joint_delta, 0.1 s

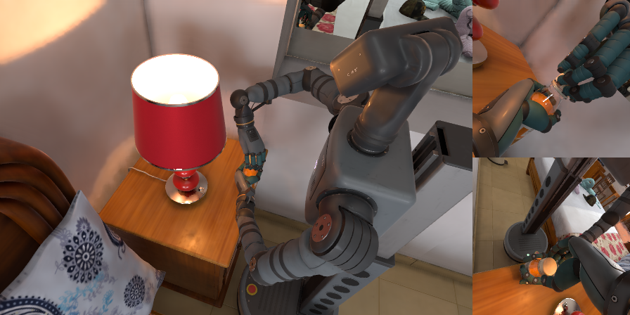R joints 52 61 -66 109 103 -89 -96, 299 -199 155, 5 -5 -100, -75 65 -7, 42, tips 15 19 124, 22 75 126, 4 76 125, -13 70 122, -28 72 109. L joints 21 3 -78 57 1 29 107, 282 -233 82, -38 -92 -5, -92 39 -2, 7, tips 22 -32 121, 21 -59 123, 5 -49 122, -12 -55 120, -27 -85 110. Torso joints 661. Camera 205 457 929, 15 -63 -76, -95 -31 7

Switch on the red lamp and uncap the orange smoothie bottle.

R450578530551507639666507t500495500i500502500m500502500r500508500l500508500 L498499498488502506505493t501477492i499511497m500503499r500502499l500500500
